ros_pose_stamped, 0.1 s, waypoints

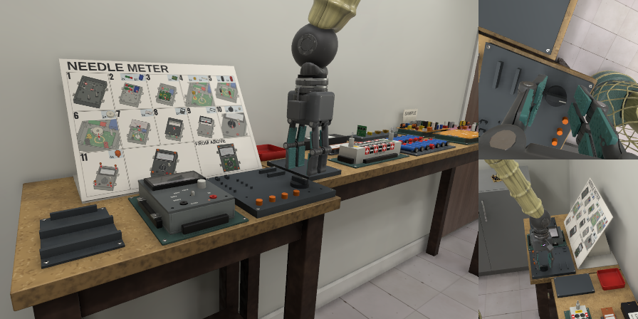R 554 -353 49, 0 0 -100, -98 22 0, 46. Camera 268 216 219, 61 -75 -26, -77 -64 2
pose: {position: {x: 0.5543, y: -0.3535, z: 0.0492}, orientation: {x: 0.625, y: -0.780, z: 0.000, w: 0.001}}
gripper: {position: 0.0460}

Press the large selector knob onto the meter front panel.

pose: {position: {x: 0.5544, y: -0.3535, z: 0.0494}, orientation: {x: 0.625, y: -0.780, z: 0.000, w: 0.001}}
